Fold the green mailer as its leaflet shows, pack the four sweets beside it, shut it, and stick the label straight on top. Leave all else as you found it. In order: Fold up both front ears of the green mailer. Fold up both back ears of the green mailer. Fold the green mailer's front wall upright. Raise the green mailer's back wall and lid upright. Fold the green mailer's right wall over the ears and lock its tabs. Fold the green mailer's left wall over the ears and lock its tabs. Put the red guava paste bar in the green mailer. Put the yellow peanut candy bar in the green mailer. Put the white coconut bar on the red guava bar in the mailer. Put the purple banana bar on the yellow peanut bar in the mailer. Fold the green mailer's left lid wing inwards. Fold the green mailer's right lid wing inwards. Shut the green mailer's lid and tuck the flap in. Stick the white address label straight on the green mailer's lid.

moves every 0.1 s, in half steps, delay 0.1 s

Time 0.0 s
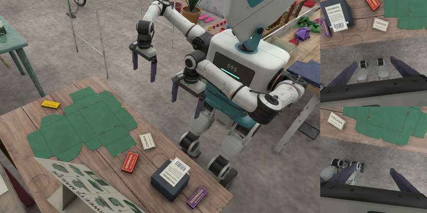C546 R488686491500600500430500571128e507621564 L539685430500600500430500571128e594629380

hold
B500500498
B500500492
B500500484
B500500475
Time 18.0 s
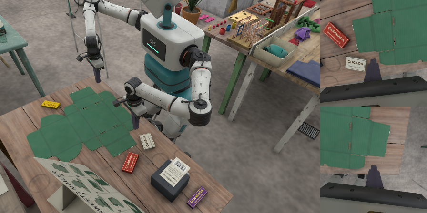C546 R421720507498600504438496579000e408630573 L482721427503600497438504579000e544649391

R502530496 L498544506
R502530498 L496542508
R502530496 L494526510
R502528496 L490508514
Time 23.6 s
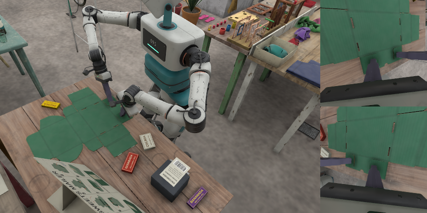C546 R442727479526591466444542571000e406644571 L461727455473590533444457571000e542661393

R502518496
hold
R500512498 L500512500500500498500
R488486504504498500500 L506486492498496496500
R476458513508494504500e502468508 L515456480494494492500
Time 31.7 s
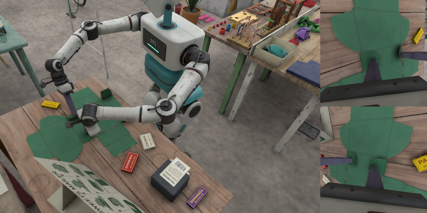C546 R401725446527591468442542570000e412652536 L421727422473591532442458570000e514662403

R504528494
hold
hold
L506484494498500496500
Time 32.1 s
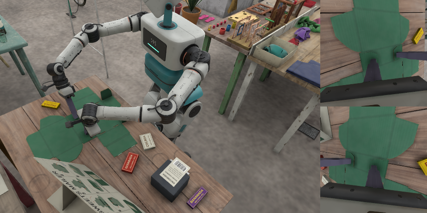C546 R402727446527591467442542570000e412653536 L421727422472591532442458570000e514662403

L516454482494500492500
L529442463484500486500
R500512500 L539450449476500481500
R490482512504500504500 L544464443475500477500
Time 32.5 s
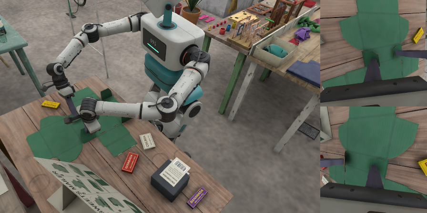C546 R402727446527591467442542570000e412653536 L426718417480595524439469573000e515654401

R477450527510500508500 L543474449477502479540
R465438543518500514500 L520468491486508490540
R459450555525500521500 L495462534496514498540
R460470563527500523500 L491474550498524500540
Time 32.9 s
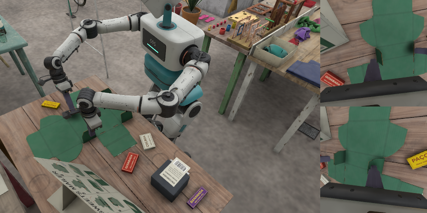C546 R396718453519595477439530573000e411644538 L432711411490599511440485578000e513648402

R472486571525500521500 L503492550496532498540
R512498572516500512500e487466548 L511500548494534498540
R552502567508500506500e484468566 L511498548492534498540
R572504564e486476570 L511498548492534498523
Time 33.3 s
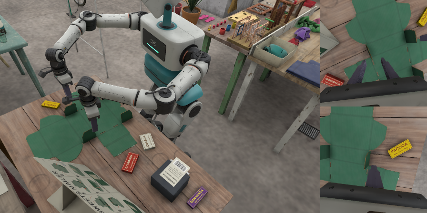C546 R395715468507599491437511576000e408636548 L433709422494599510459489591078e511647403

R576504562502500500500e490480564 L509498548494534498500
R576506564504500500500 L511500548494534498500
R574506564 L511500548492534498500
R574506564502500500500 L511500548492534496500
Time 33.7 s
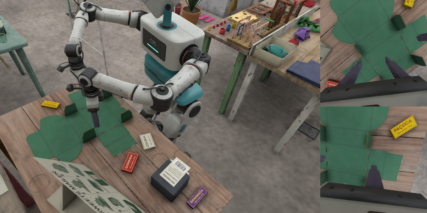C546 R411716481505600493436509577000e407632561 L435708433497600505484495599090e508645406

R574504562502500500500 L509504546494534496500
R574504562504498500500e503486536 L509528538494528498500
R574506562504498500500 L505558526496520500500e490516508
R576508562504500500500 L504582512e496534504
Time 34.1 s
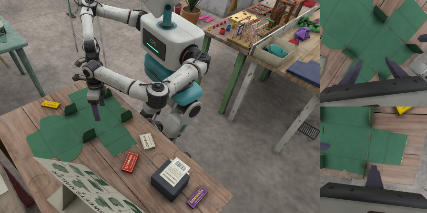C546 R428717495504600494436507577000e408630570 L437712442500600500507500600090e504647408

R575510550 L500590504e500544502
R568524506502500500500 L500578502500500500500
R557534464 L500556500
R535524465 L500528498
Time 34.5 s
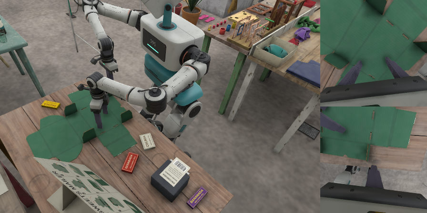C546 R443721501503600495436505577000e407631564 L437729443500600500509500600090e504654409

R510510486 L500520496
hold
hold
R498500498
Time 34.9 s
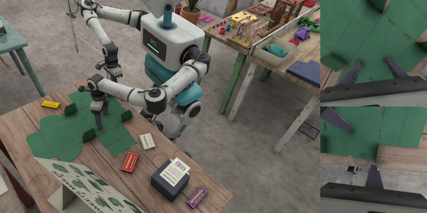C546 R446723498503600496436505577000e407631561 L437729443500600500509500600090e504654409

hold
R496500498
R494500496
hold
hold
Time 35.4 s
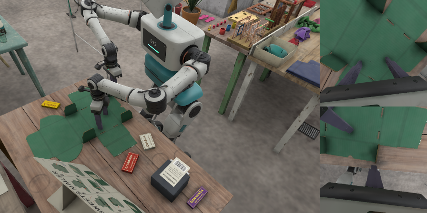C546 R445723497503600496436505577000e407631561 L437729443500600500509500600090e504654409

hold
R492500494
R484498490
R480486483
R478470481
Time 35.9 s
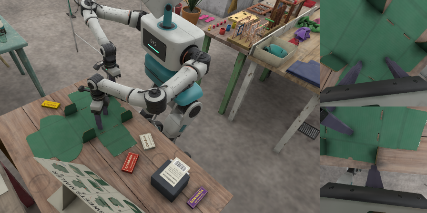C546 R443722495503600496436505577000e407631561 L437729443500600500509500600090e504654409

R475462477
R469464475500502500500
R465468471
R461470467e504484490
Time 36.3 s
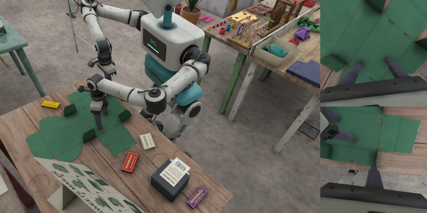C546 R438714491504600497437505577000e408628561 L437729443500600500509500600090e504654409

R455478461e504486486
R453486459
R449496459
R449506459
